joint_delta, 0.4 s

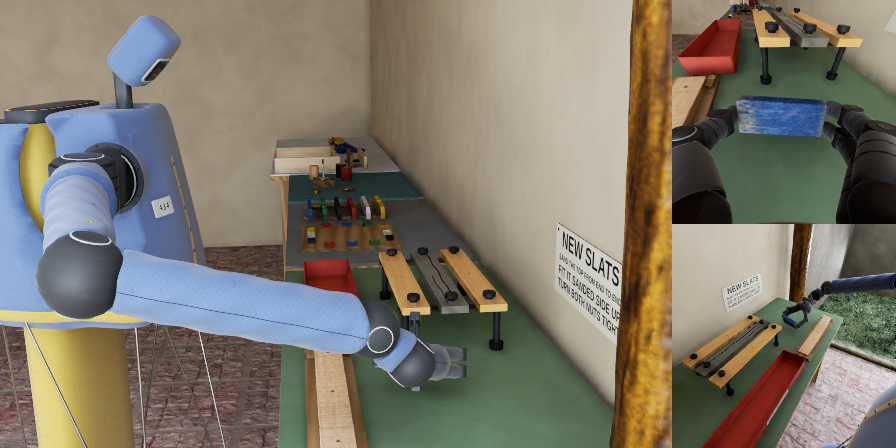R joints 87 63 -104 93 -28 53 140, 775 -271 64, -3 92 -39, 100 4 1, 106, tips 0 -68 176, 15 61 178, -15 60 178. Torso joints 600. Base. Camera 925 -1608 650, -22 95 -23, 97 22 -3

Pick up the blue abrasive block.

R425498548470580562533486t500526499i500479499m500479499 B500500500
